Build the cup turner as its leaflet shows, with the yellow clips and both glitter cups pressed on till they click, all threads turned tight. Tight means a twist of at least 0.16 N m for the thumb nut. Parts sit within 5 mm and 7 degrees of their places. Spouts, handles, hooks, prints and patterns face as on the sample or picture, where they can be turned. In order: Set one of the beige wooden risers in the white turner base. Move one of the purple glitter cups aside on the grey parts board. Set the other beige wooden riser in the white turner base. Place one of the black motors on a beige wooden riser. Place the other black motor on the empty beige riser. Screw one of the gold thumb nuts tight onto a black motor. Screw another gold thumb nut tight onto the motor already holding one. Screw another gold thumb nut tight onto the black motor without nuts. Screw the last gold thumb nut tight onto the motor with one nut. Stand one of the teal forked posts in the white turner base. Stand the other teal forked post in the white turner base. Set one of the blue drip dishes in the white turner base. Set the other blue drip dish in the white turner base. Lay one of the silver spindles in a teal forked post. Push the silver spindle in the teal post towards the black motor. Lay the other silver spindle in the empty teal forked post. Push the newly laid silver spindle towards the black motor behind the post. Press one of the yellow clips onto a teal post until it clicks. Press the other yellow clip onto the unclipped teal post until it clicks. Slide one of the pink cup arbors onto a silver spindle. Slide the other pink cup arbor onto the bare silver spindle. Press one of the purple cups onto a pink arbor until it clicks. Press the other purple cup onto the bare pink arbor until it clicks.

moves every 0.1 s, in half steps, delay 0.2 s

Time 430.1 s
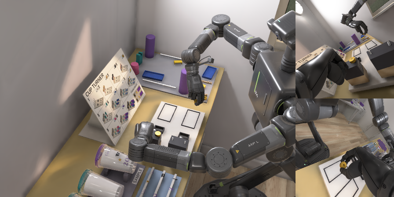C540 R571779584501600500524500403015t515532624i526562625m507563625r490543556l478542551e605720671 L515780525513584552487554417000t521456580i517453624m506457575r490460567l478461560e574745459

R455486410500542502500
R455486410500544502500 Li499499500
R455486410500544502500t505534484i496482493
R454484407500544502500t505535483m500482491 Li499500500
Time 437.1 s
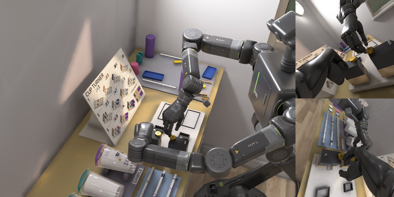C540 R541778532499600500427499431033t515524624i522576626m507568625r490540566l479540559e563719627 L514781525513584553487555417000t521456580i518452625m506457575r490460567l478461560e574746459

R502504437i502501500e484502447
R464506469i502502501m501511504e492494472
R442506503i502503501m501513505
R437506535i501503501m500515505
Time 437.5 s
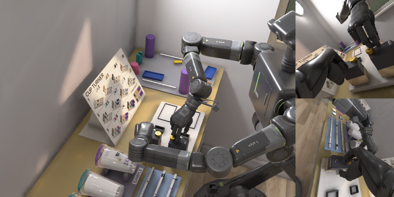C540 R549778522499600500428499430023t515524624i522566624m506560621r490540566l479540559e560720618 L514781525512584553487555417000t521456580i517451625m506457575r490460567l478461560e574746459

R453506545 L503528503i502511496
R467500519m499500500 Li502511496
R476500486m500496499 Li502511496
R500498457m500495499 Li502511496
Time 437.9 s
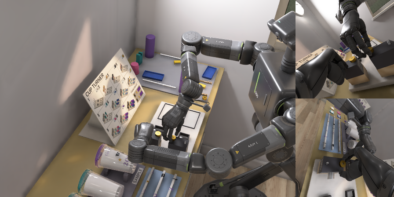C540 R539778525500600500429500430034t515524624i524571626m507575627r490540566l479540559e561719621 L514781525513583554487555417000t521456580i517450625m506457575r490460567l478461560e574746459

R531500448m500496499
R546500468
R544500498t502504500e500496500
R504498536
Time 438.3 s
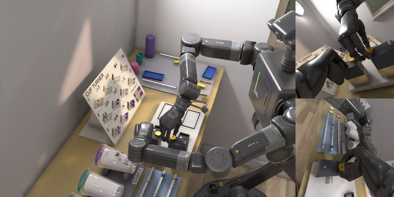C540 R538778520500600500428500430034t513520624i524569626m506570626r490540566l479540559e560720616 L514781525513584554487555417000t521456580i517452625m506457575r490460567l478461560e574746459

R464498557 Li501510496
R448500537
R459500499
R497500460
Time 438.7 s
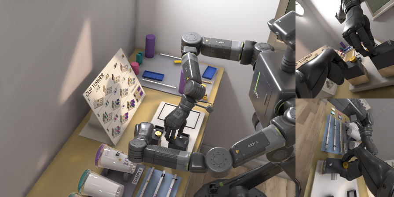C540 R541778523500600500429500430031t515524624i524570626m506571626r490540566l479540559e561719620 L514781525513583554487555417000t521456580i517452625m506457575r490460567l478461560e574746460

R529500447 Li502510496
R548500468 L504528499
R544500498t503504500e500498500
R504500538e508492535
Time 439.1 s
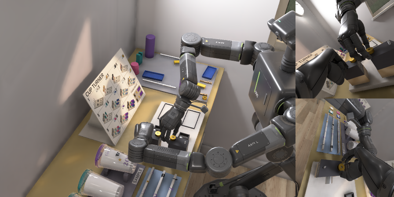C540 R538779520500600500429500430034t512520625i524569626m506569625r490540566l479540559e560720616 L514781525513584554487555417000t521456580i517451625m506457575r490460567l478461560e574746459

R464500557 Li502512495
R448500537
R461498499
R499498461 Li501512495
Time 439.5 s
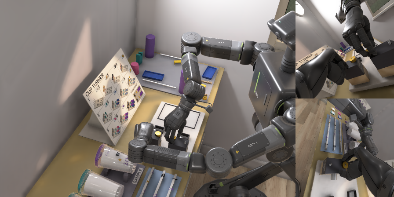C540 R541779523500600500429500430031t515524625i524570626m506571626r490540566l479540559e561719619 L514781525512583554487555417000t521456580i518451625m506457575r490460567l478461560e574746459

R531498448
R549500466
R544498496
R506500536e508494535
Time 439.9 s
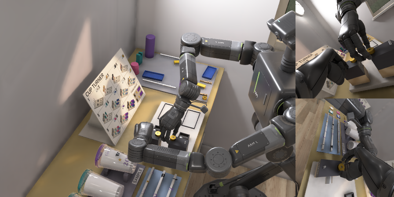C540 R538779520500600500428500430034t512520625i524569626m506569625r490540566l479540559e560719616 L514781525513583554487555417000t521456580i518452625m506457575r490460567l478461560e574746459

R466500558e514488555 Li502513495
R448500537
R459500499 Li501513494
R497498460
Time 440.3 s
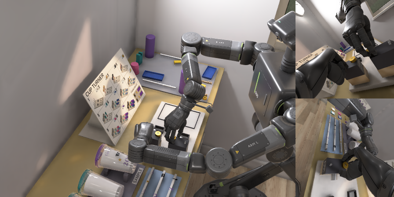C540 R541779523500600500429500430031t515524625i524570626m506571626r490540566l479540559e561719619 L514781525512583554487555417000t521456580i518451625m506457575r490460567l478461560e574746459

R531498448
R534498469 Li503512494
R519498498
R505500515t501503499 Li503513494
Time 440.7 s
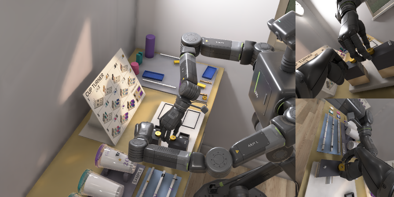C540 R538779520500600500429500430034t512520625i524569626m506569625r490540566l479540559e560719616 L514780525513584554487555417000t521456580i517452624m506457575r490460567l478461560e574746459

Li503514494
hold
Rt500499500 Li503514494
hold
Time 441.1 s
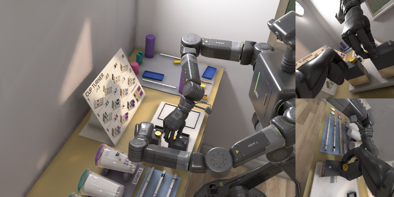C540 R541779520500600500428500430029t515525624i524569626m506569625r490540566l479540559e560719616 L514780525513583554487555418000t521456580i517452624m506457575r490460567l478461560e574746459

hold
R498500501 Li503514494
R497500503
hold
hold
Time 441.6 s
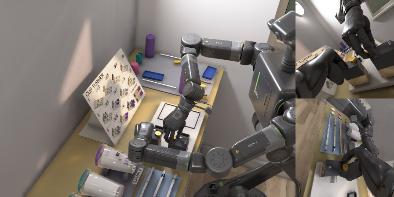C540 R541779520500600500429500430030t515524624i524569626m506569625r490540566l479540559e560720616 L514780525513583554487555418000t521456580i517452624m506457575r490460567l478461560e574746459

hold
R513500499 Li503513495
R520500501
R499500524
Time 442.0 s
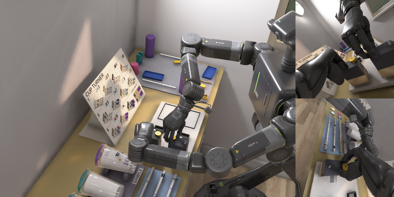C540 R541779520500600500428500430030t515524624i524569626m506569625r490540566l479540559e560720616 L514780525513583554487555417000t521456580i517452624m506457575r490460567l478461560e574746459

R463500547e511488540
R447500533e507490524
R462500495m500498499
R499500459 Li503512495
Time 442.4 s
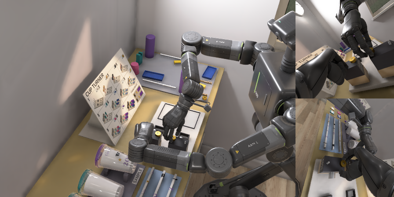C540 R539779525500600500429500430032t515524624i524572626m506570626r490540566l479540559e561719620 L514781525513584554487555417000t521456580i517453624m506457575r490460567l478461560e574746459

R531500448 Li503512495
R548498470
R541498501t503504500 Li502510496
R501500539
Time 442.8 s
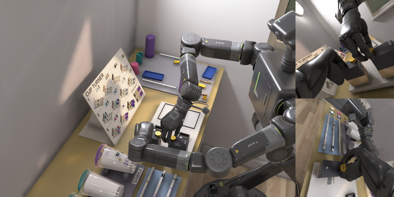C540 R540779519500600500429500430033t513521624i524569626m506569625r490540566l479540559e560719616 L514780525513584553487555417000t521456580i517454624m506457575r490460567l478461560e574746459

R461500555t500501500e514492548 Li502510496
R447500533e507490524 Li501510496
R462500495500498500500 Li500509496
R501500459500486500500 Li500509496
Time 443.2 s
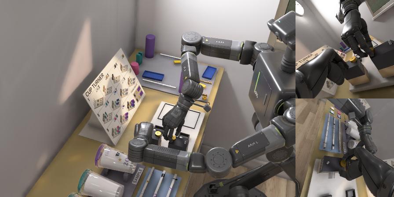C540 R539779525500600500428500430031t515525624i524572626m507570625r490540566l479540559e561719620 L514781525512584554487555417000t521456580i519453624m506457575r490460567l478461560e574746459

R530500449500474500500
R531498472500468500500 Li501510496
R514498503500466500500t503504500 Li501510496
R495498521500464500500t502504500
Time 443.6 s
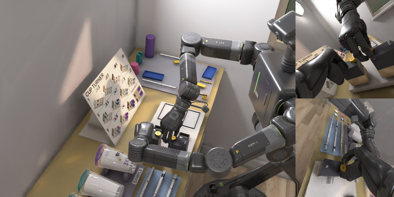C540 R540779519500600500436500423034t513521625i524569626m506569625r490540566l479540559e560719617 L514780525513584553487555417000t521456580i517452625m506457575r490460567l478461560e574746459

R491500521500462498500t501503500e506486520
R493500513500448498500t500501500e504482511
R497500505500434500500e500496500
R498500500498428500500t500499500 Li501509496
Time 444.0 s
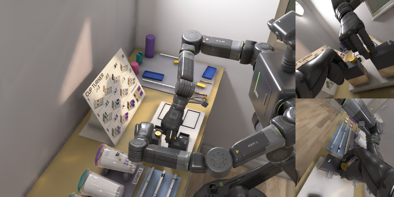C540 R540779522500600501457501410029t515525625i524569626m506569625r490540566l479540559e561718620 L514781525513584553487555417000t521456580i517453624m506457575r490460567l478461560e574746459

R500500498498446500500
Li501508497
Li501509496
Rt500503500i500497500m500498501
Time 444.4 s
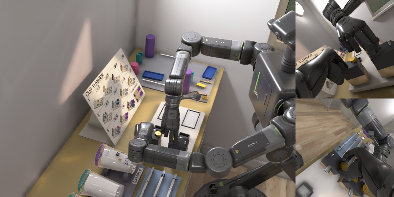C540 R539779522500600500495500400030t515524625i524569626m506569625r490540566l479540559e561719619 L514781525513584553487555417000t521456580i517453624m506457575r490460567l478461560e574746459

Rt500508500i500491500m500493500 Li501509496
Rt500506500i500494500m500495500
Rt501511497i499495498m500495498r500500499
Rt502523492i498490496m499491496r500500497l500500498 Li502511495
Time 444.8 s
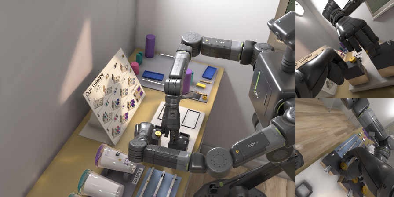C540 R540779522500600500496500400022t515528625i524564626m506565625r490540566l479540559e561720619 L514781525513584554487555417000t521456580i517451625m506457575r490460567l478461560e574746459

Rt504536483i497483493m499485492
Rt505538481i497481493m499484492r500500497l501500497
Rt505538481i497480492m499483492r500500497
Rr500500497l501501498 Li502512495
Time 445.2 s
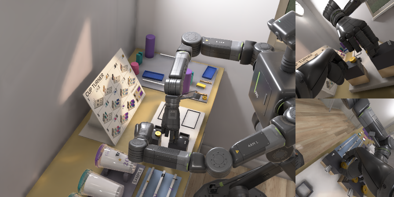C540 R540779522500600500495500400016t515532624i524563625m506562624r490540563l479540557e561720619 L514780525513583554487555417000t521456580i517452624m506457575r490460567l478461560e574746459

Rm500484493r500500497l500500498 L504528499
Rr500500497l500500498
hold
R499498498500508500500t504537481i496480492r500501497l500501498 Li502512495
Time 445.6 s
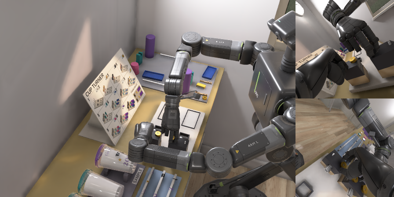C540 R540779522500600500495500400014t515532624i525563625m505561624r490540560l479540555e561720620 L514780525513583554487555417000t521456580i517452624m506457575r490460567l478461560e574746459

R499498498500528500500
R499498498500544500500
R499498498500554502500r499501499l500501498e500462500 Li502510496
R499498498500556502500
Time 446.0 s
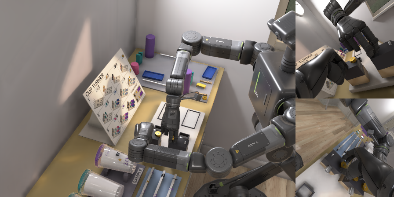C540 R540779522500600500485500401014t515532624i525562625m505561624r490541557l479541552e561719620 L514780525513584553487555417000t521456580i517453624m506457575r490460567l478461560e574746459

R499498498500556500500
R499498498500556500500r500502499 Li501510496
R497498497500556502500
R497498497500556502500
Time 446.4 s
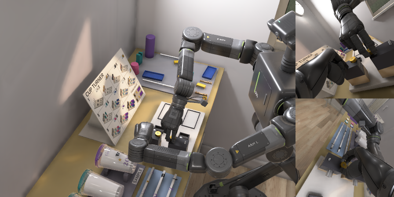C540 R540779522501600500451501413014t515532624i525562625m505561624r490541556l478542551e561713620 L514781525512584553487555417000t521456580i518452624m506457575r490460567l478461560e574746459

R497498497500556502500 Li501509496
R497498497500556500500e492502472
R497496497500556502500 Li501508497
R494496499500556502500 Li501509496
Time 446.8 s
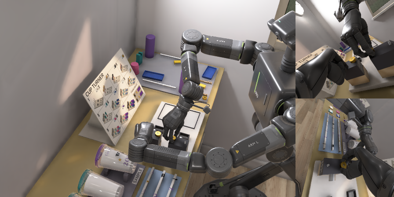C540 R540779522500600500424500435014t514532624i525562625m505561624r490543556l478542551e560715617 L514781525512584553487555417000t521456580i517453624m506457575r490460567l478461560e574746459

R494498499500556502500
R494498499500556500500e492502453 Li501508497
R494496501500556500500t509537481
R494496501500556502500
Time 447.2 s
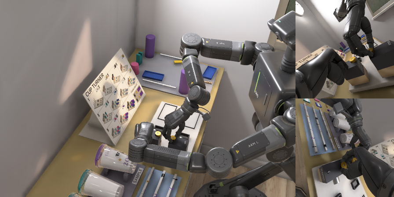C540 R540779522500600500406500466014t512532623i525561624m505562624r490543556l478542551e559716610 L514780525512584553487555417000t521456580i517452625m506457575r490460567l478461560e574746459

R494496501500556502500 Li501510496
R494496501500556502500
R493496503500556500500t512537481e500506449
R493496503500548500500
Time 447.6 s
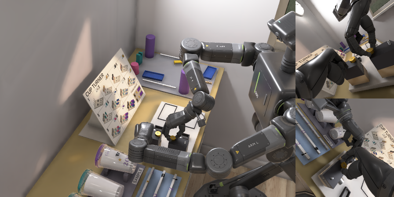C540 R540779522500600500400500501014t510532623i525560624m506562624r490543556l478542551e558717601 L514781525512584553487555417000t521456580i517452625m506457575r490460567l478461560e574746459

R495496503502530500500
hold
Rt514537481
hold
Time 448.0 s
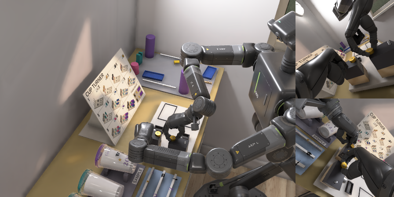C540 R540779522500600501403500526014t510532623i525560624m506562624r490543556l478542551e558719593 L514781525512584554487555417000t521456580i517451625m506457575r490460567l478461560e574746459

Rt512530487i496485494m500487494 Li502511495
Rt505512497i498494498m500495498
Rt499500500i500501500m500501500
Rt500499500i500501500 Li501510496
